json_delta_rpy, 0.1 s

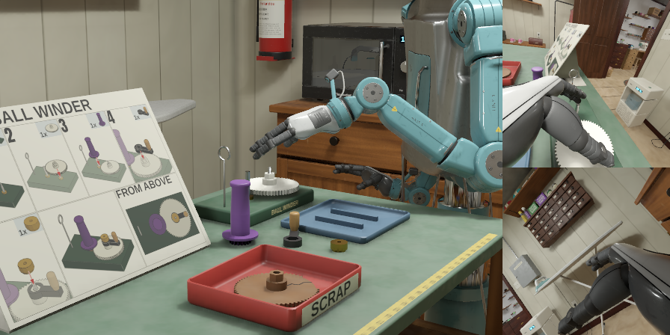R 220 -386 745, 89 46 5, 42 -86 29, 96, tips 15 -12 123, 21 106 124, 4 106 125. L 499 279 974, 63 -47 -61, -62 -78 -3, 96, tips 15 12 123, 21 -105 124, 4 -106 125. Base. Camera 612 1784 1270, -4 -97 -22, -100 5 0

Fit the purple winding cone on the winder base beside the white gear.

{"left": {"position": {"x": 0.4, "y": 7.1, "z": 0.5}, "rotation": {"roll": 0.0, "pitch": 0.0, "yaw": 0.7}, "thumb": {"thumb_x": -0.1, "thumb_y": -3.2, "thumb_z": 0.7}, "index": {"index_x": 0.0, "index_y": 1.2, "index_z": -0.1}, "middle": {"middle_x": -0.2, "middle_y": 1.9, "middle_z": 0.3}}}
